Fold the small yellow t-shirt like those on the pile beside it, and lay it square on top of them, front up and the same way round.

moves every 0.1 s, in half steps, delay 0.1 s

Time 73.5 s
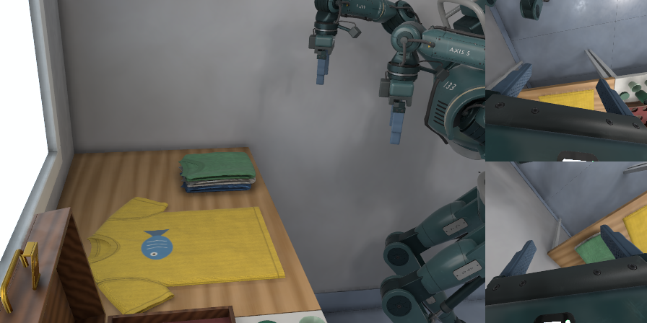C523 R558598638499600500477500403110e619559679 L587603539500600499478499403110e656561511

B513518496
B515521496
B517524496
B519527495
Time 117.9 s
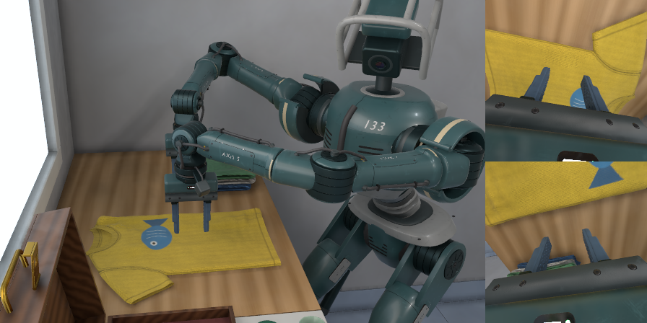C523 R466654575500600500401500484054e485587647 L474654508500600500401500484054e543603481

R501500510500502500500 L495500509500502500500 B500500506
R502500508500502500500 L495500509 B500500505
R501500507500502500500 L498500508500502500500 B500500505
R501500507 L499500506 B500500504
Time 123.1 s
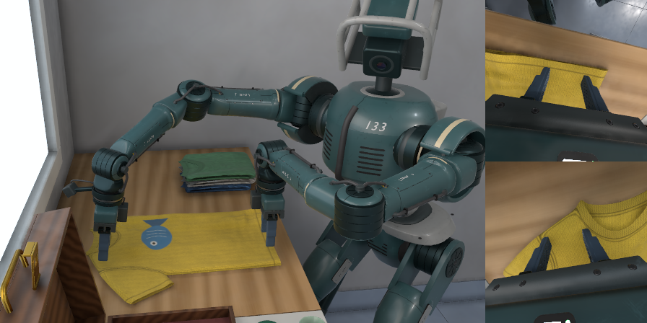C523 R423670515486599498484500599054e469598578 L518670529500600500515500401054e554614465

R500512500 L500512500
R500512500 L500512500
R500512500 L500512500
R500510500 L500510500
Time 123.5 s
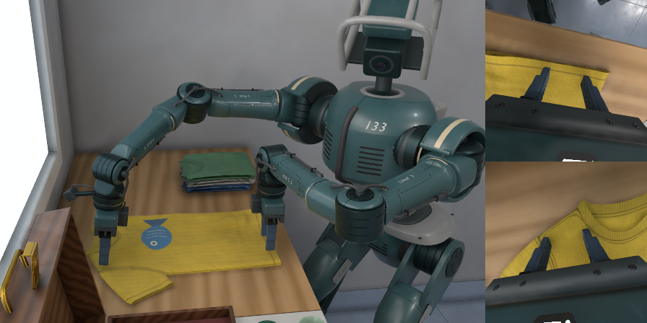C523 R423673514486599498484500599054e469600577 L518673529499600500515500401054e555615464

hold
hold
hold
R500500500 L500500500
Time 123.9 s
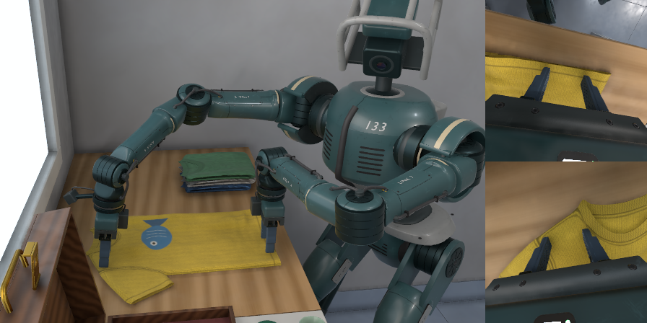C523 R423674514486599498484500599054e469600577 L518674529499600500515500401054e555616464

R500504500 L500504500
R500506500 L500506500
R498508499 L498506499
R498508499 L498506499
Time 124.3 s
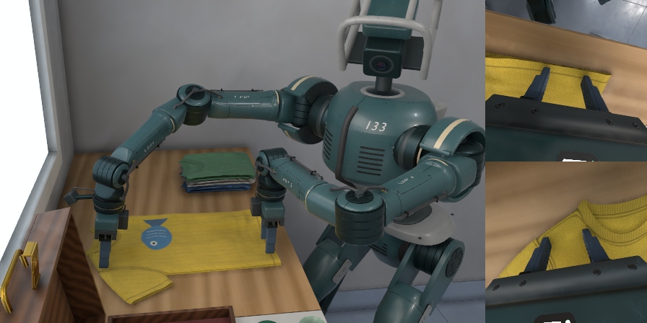C523 R423675514486599498484500599054e469601577 L518675529499600500515500401054e555616464

R500508500 L500508500
R500510500 L500508500
L500506500
L500506500
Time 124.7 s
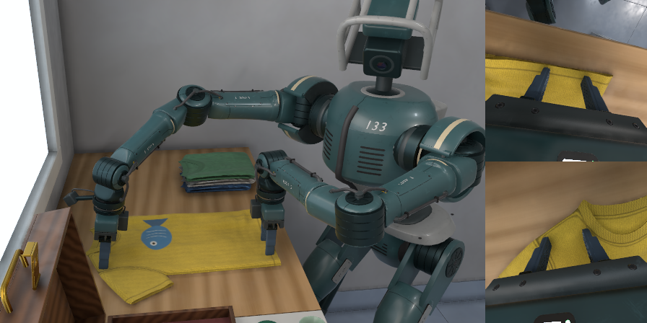C523 R423675514486599498484500599054e469601577 L518676529499600500515500401054e555617464

R499508502 L500506500
L500508500
hold
hold
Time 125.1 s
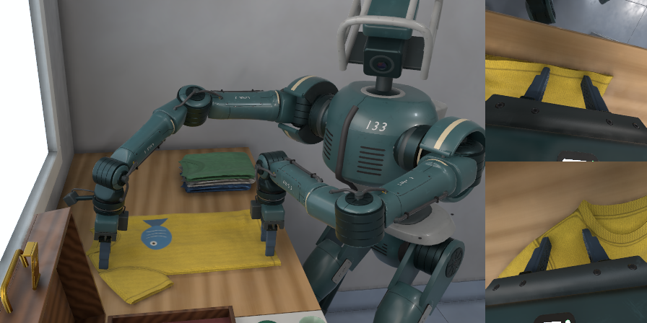C523 R423675514486599498484500599054e469601576 L518676529499600500515500401054e555617464

hold
hold
R500510500500500500500
L500506500498500499500
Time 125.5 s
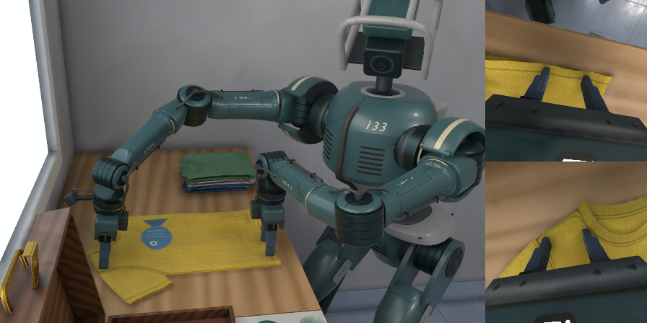C523 R423675514486599498484500599054e469601576 L518676529499600500515500401054e555617465

hold
R499510502500500500496 L499506502501500498497
R498510504
R498508504500500500495 L498506504500500500494
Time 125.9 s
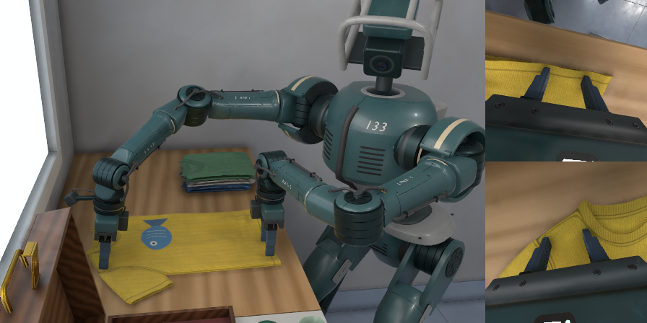C523 R423675514486599498484500599052e470601576 L518676529500600499515499401053e554617465

R499508506 L498506504
R499510506500500500496 L498506504500500500497
R499510506 L500506504
R499510506500500500497 L500508504500500500497
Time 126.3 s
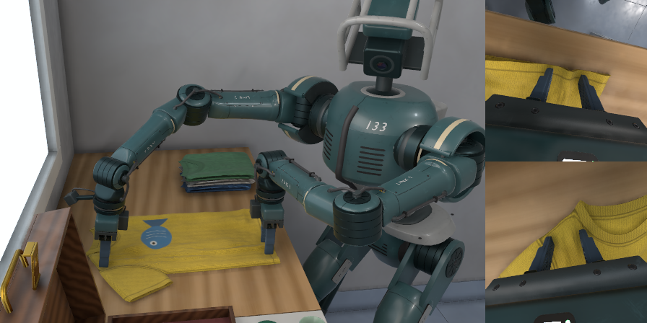C523 R423675515485599498484500599043e469601577 L517676529499600499515499401044e554617466

L500508504
R499510506501500498496 L500506504501500498496
R498510508 L500506504
R499510506500500500497 L498506504500500500496
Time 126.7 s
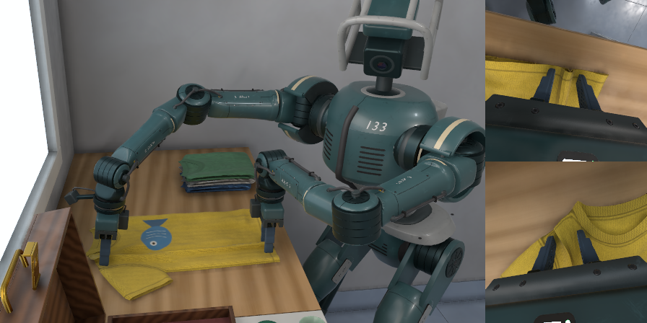C523 R423675516485599498484500599036e469601578 L517676530500600499515499401037e553617466

R498510508 L497508505
R498510508500500500496 L498506504500500500497
R498510508 L500506504
R499510506501500498497 L500508504501500498496
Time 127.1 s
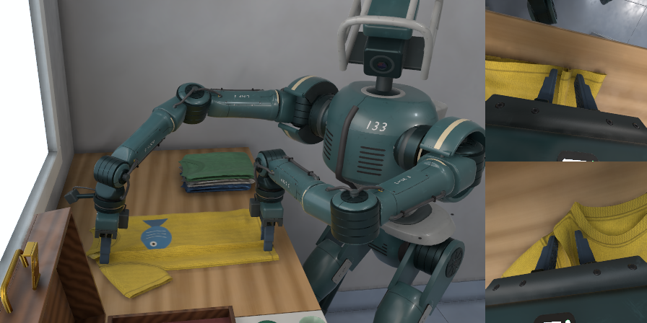C523 R423675517485599498484500599029e469600579 L517676531499600499515499401030e553617467

R498510508 L499508506
R499510506500500500497 L500506504500500500497
R498510508 L499506506
R499510506502500501496 L500508504500500500496
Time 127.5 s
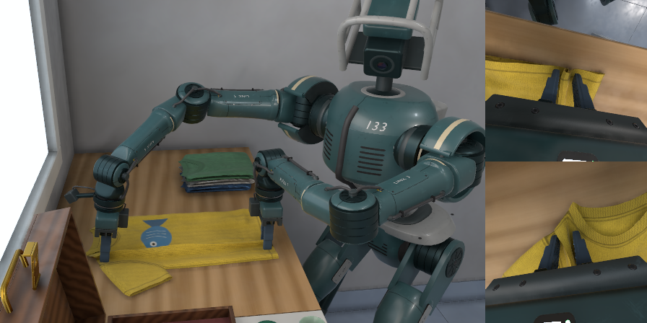C523 R422675518486599497484500599023e469600580 L517676532500600499515499401023e553617467

R498510508 L500508504
R499510506501500498497 L498506504501500498496
R498512508 L500506504
R499512506500500500496 L500508504500500500497
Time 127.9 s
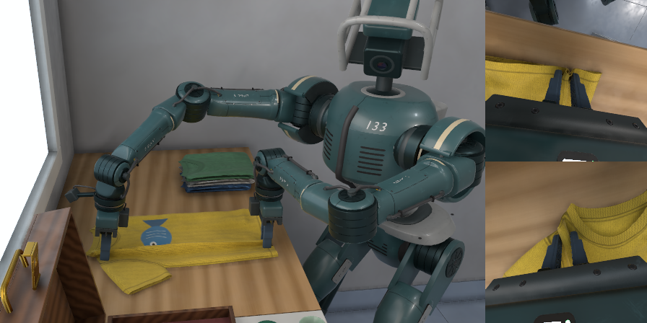C523 R422675518485599498484500599016e468600581 L517676533500600499515499401016e552617468

R498510508 L500508504
R498512508500500500494 L499506506500500500493
R497512510501500498494 L498506508500500500493
R498510508 L499508506
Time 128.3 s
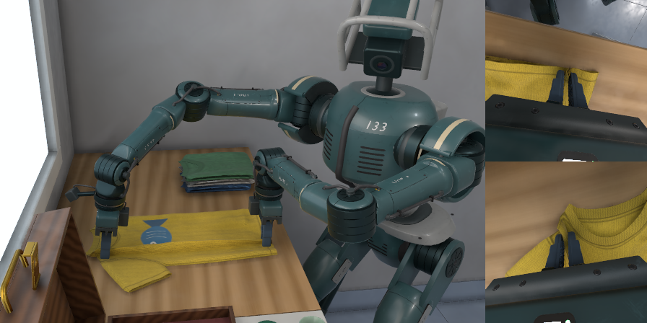C523 R422675519485599497484500599005e468600582 L517676534499600499515499401006e552617469

L500508504
R499510506
hold
hold
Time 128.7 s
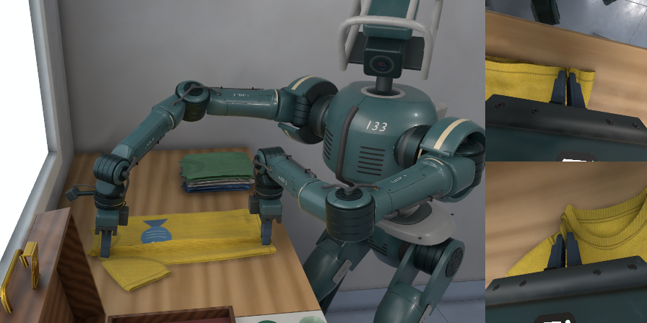C523 R422675520486599497484501599005e468600582 L517676534499600499515499401005e551617470

hold
R498498508506500501500 L502494505505500498500
R495486513508500502500 L500482512508500498500
R495474513507502504500 L500472512510498499500
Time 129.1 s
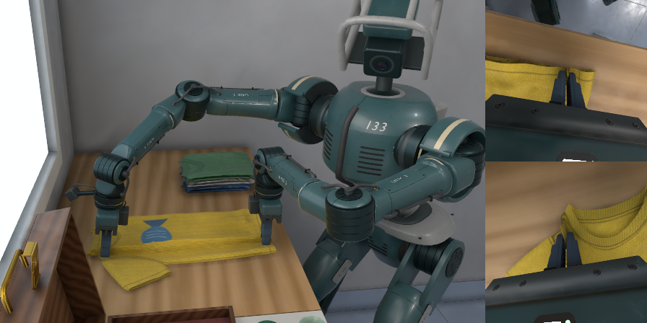C523 R422675521486599499484499599005e468599582 L517676535500600500515500401005e551617469

R494466515507502504500 L500466513509498500500
R494460519511500504500 L499460518511500501500
R494456524515498506500 L499456527515502501500
R495452527515498506500 L497452530517500502500
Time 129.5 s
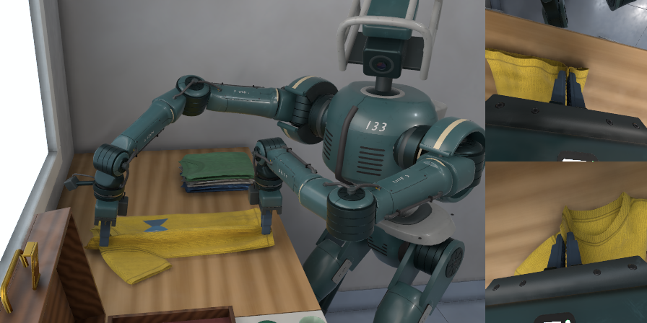C523 R421668524483598505485493599005e468595583 L516669538500600507516507402005e551616469

R494452528515500506500 L497452530515500501500
R493454530516500504500 L497454530515500501500
R494454531518500505500e502486508 L497454530515500501500
R493456533517500507500 L496458532517500502500
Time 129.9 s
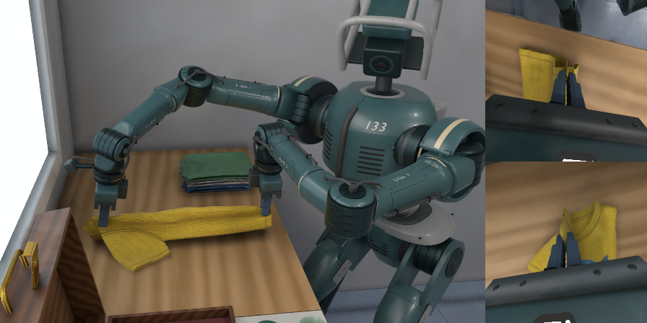C523 R420658530479597515485481597005e469590584 L516659544498598519516519403005e551615469

R492462539517500507500 L496460537517500502500
R493462542518498505500 L496462541519500503500
R493462542518498505500 L495462543517500502500
R493462542517498507500 L496462541518500501500
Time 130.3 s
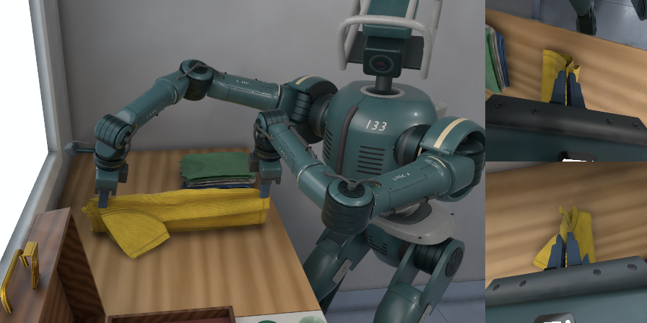C523 R418650537475593527485469594005e470586586 L514650552495595530515531406005e550614471

R491464541517500507500 L494464540518500501500
R492468539515500506500 L494470540517500502500
R494474540516498504500 L493474542517500502500
R493476542516498504500 L494476540515500501500
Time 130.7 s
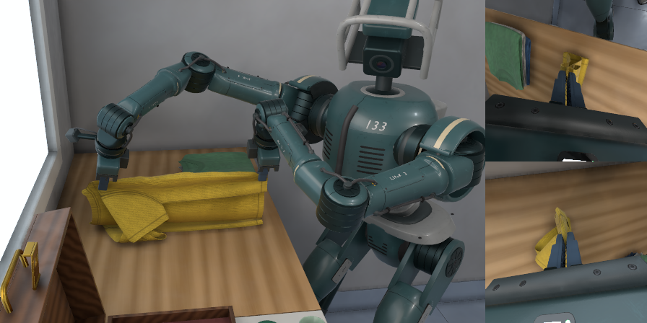C523 R417642546471588537486458590005e471582589 L513643560494591542515542410005e548615474

R492478539513498505500 L496476541514500503500
R491476541513498505500e498498524 L496476541514500503500
R495478538513498505500e498502524 L497478539513500500500
R495488525 L496486523509500500500e495498509
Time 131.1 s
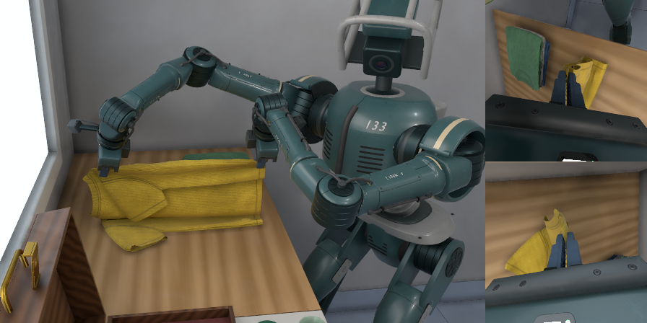C523 R416637554468583545487448585005e471580593 L512638569492586551514551415005e546615478

R498494508504500502500 Le498496504
L500500500
hold
hold
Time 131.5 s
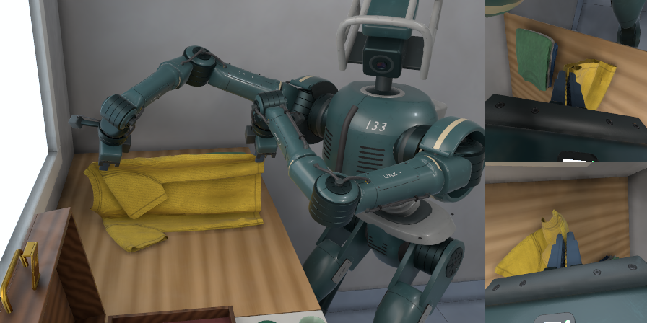C523 R415635557466581549487445582005e471580595 L511636572492584554514555417005e545615479

hold
hold
hold
hold
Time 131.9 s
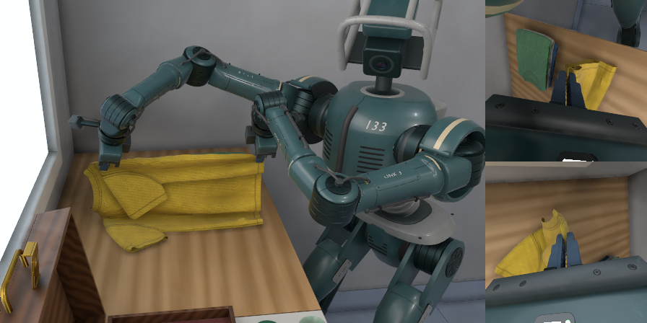C523 R415635557467581549487445582005e471580595 L511636572492584554514555417005e545615479

hold
hold
hold
R499512497502500501500 L503512499502502501500
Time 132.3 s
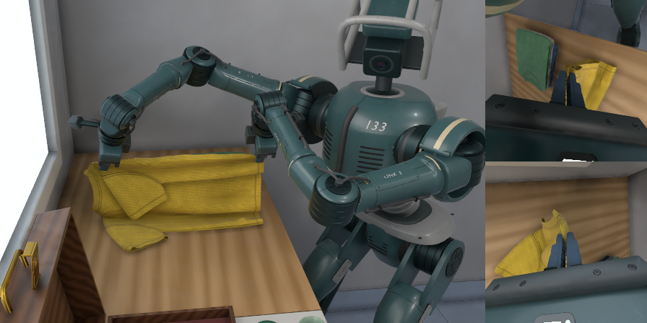C523 R415635557467581549487445583005e471580595 L511636572492584554514555417005e545615479

R499524493 L505524496504502502500
R501528485504498502500 L505528487506500501500
R503524479505498503500 L504524480
R503520474504498505500 L503520474504500500500
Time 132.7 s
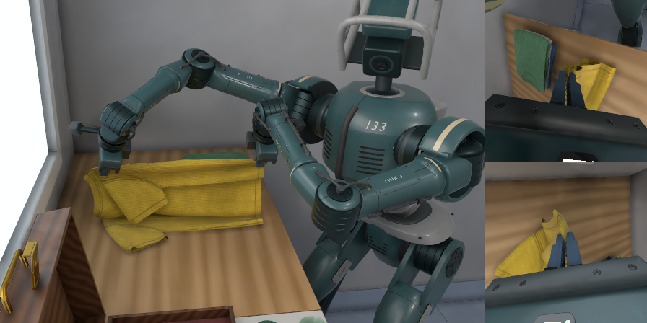C523 R415639556466580550487444582005e470582593 L512640571491582556513557418005e547619477

R503522474504498505500 L504520472504500500500
R506530469 L506528469504500500500
R506536464503498504500 L506536464
R506540460 L505540462503500499500
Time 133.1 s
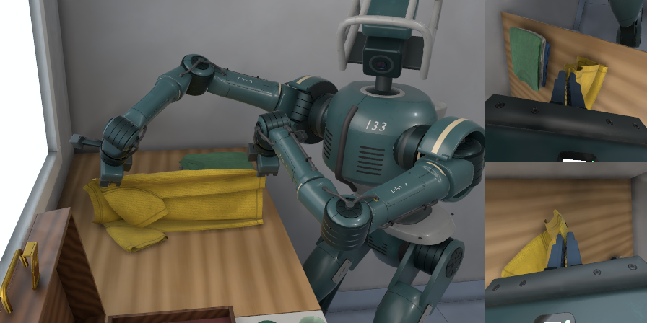C523 R416644550463577552488441580005e470584587 L513645565491581558513559420005e551624471

R506540460501498503500 L505538462
R506540460503498504500 L505538462502500501500
R505538462503496504500 L505538462502500501500
R507540463503496504500 L505540462503500499500
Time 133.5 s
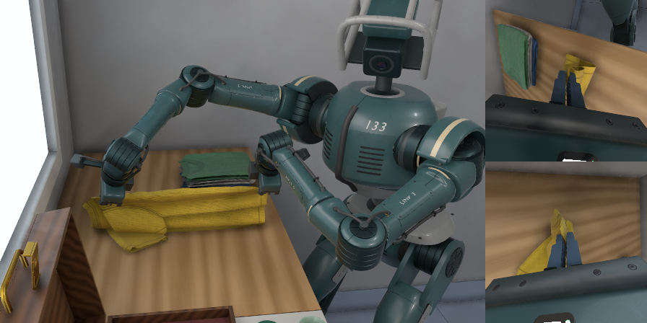C523 R418652542461576552488440579005e471590578 L514653557491580560513560421005e558630465

R506536464 L504538463503500499500
R504522477 L504524477
R500508491
R500502500499500502500
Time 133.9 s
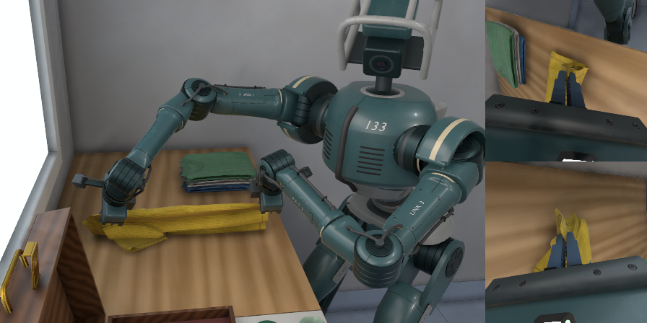C523 R419659535459575553488438578005e473595570 L515661550491579561513562422005e564635460

hold
hold
hold
hold
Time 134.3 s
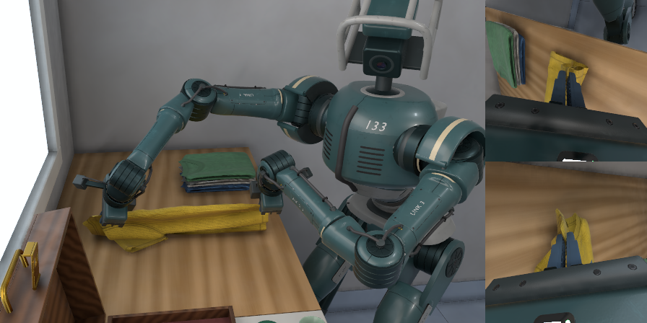C523 R419659535459574552488439578005e473595570 L515661550491579561513562422005e564635460

R500500488500498500500 L501502485
R503502474499496502500 L502506471502500501500
R506518464498496504500 L504518463504500502500
R506530464495498504500 L506530464506500501500
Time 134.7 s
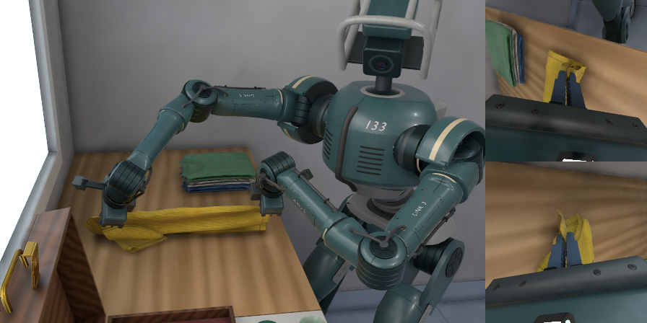C523 R419660533458574552487439578005e473596569 L515661547490579561512562422005e566636458

R504532468498498504500e508536477 L504532468506500501500
R505526471498496504500 L503526470
R505522473500496504500 L504522472
R504520472 L503520474
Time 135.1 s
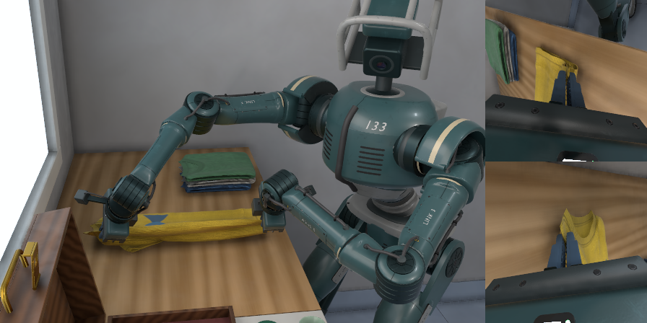C523 R420665526455574550487440579005e475602563 L516667540490576564512565425005e574640455

R503516474500498504500 L502518476e516498488
R504516477 L504514477
R503512479499498502500 L504512477
R504512480499498502500 L504512480
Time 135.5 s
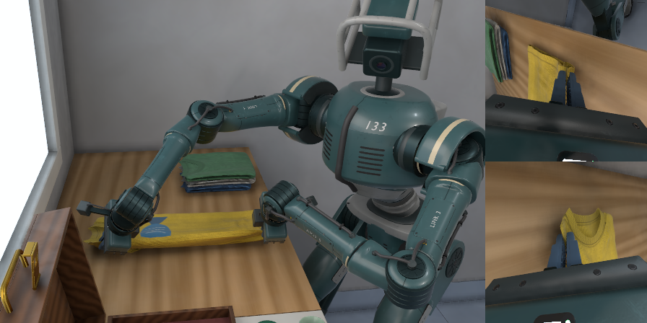C523 R421669521452573549488439579005e478606558 L517671535490576564512565425005e578640452

R503508486 L500508487
L500502496
L500500500
hold
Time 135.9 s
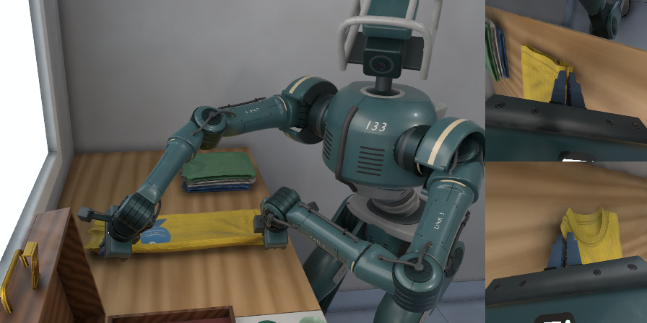C523 R421671518451573548488440579005e480608555 L517672532490576564512565425005e580641451

hold
R499502493 L502500492
R501502485499498502500 L504500484
R503502481 L504502480
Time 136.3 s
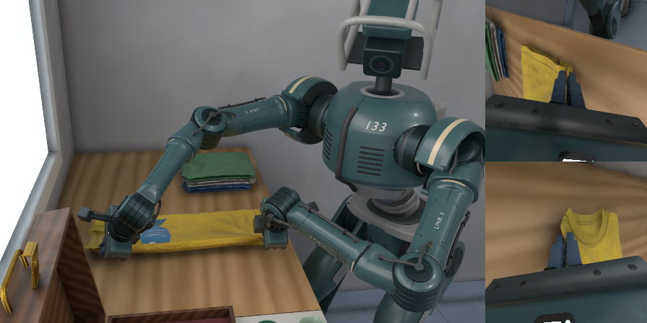C523 R421671517451573548488440579005e480608555 L518672532490576564512565425005e580641451

R502502483499498502500 L503502481503502499500
R501502489 L501502489
hold
R500500500 L501500498
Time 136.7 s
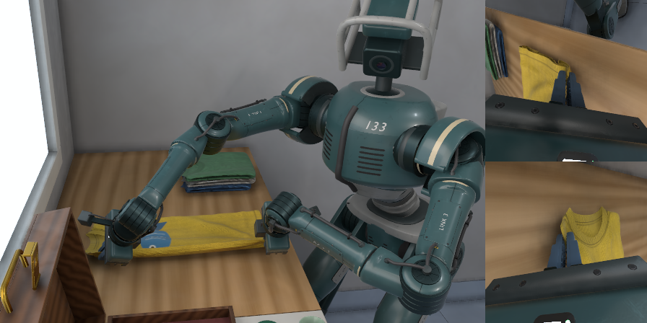C523 R422671514450573547487440579005e482610552 L518673528490575565511566425005e583641449

hold
hold
hold
R501496498501500503514 L498496499500498500515
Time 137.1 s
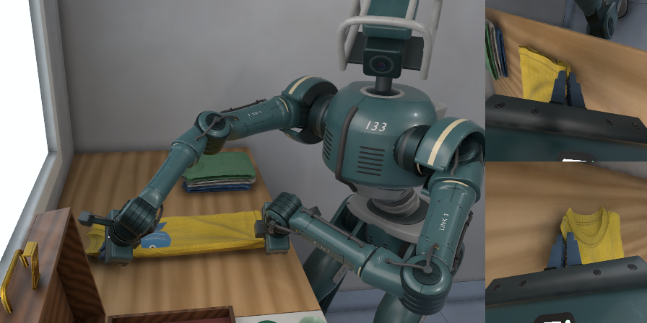C523 R422671514450573547487440579005e482610552 L518673528490575565511566425005e583641449

R502492496 L499492497
hold
R501498498 L501498498499500502505
R501498494499500502500 L501496494
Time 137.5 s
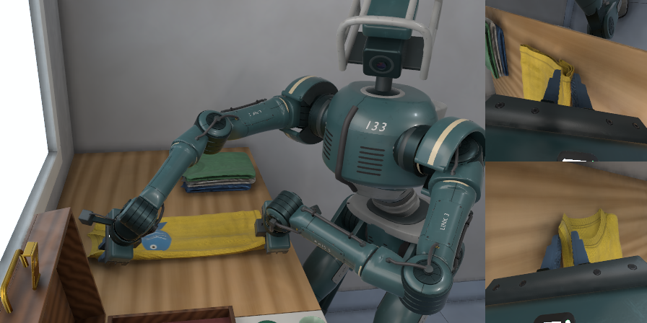C523 R422670513449572547488440579019e482609552 L518672528490575565512566425020e583641449

R504494489498498504503 L501494489498500499500
R505492487496496503500 L500492487
R505492487496496503500 L501492485496500498503
R510488482492498502500 L503488481494500499500
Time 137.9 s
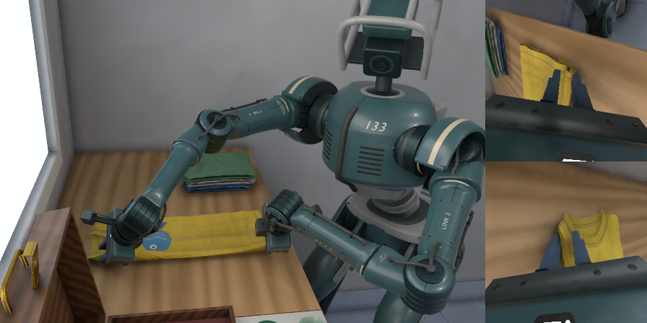C523 R423669511447572545488441580022e483608552 L518670525490576564512565425023e584639448

R515482476487498502503 L505484478489500499500
R517476477486498501500 L505480473488500498500
R518478480486498501503 L503478474487500500504
R520470488482500495500 L498470483483500498500
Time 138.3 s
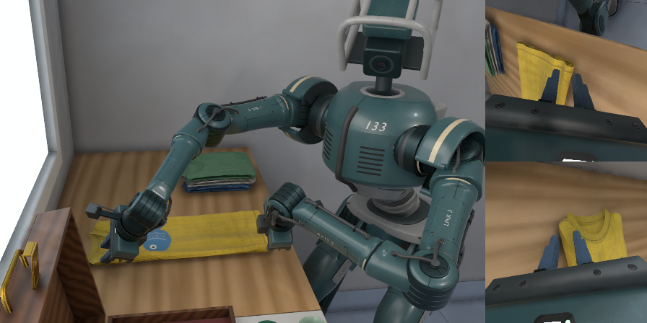C523 R426666507446574539487446583025e482604553 L519667521491580559513560421023e584636446

R527462497479504488503 L490462492477498496503
R529454505478506486500 L487458500472500496500
R529458505480504487500 L488462498475500495500
R517474502487502491500 L492476498484500496500
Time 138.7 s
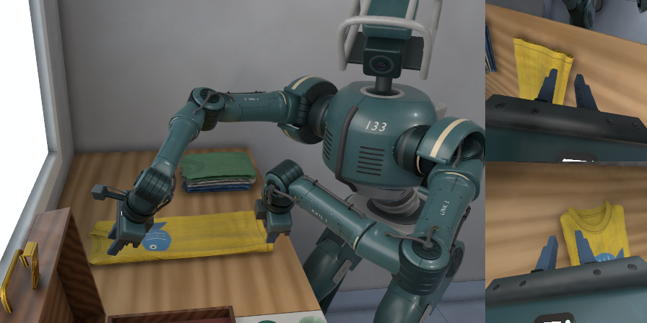C523 R431658506451582529486460590031e477596561 L518660519492588546514547413030e577627447

L498490499494500499500
R501500498 L500500500
hold
R500500500
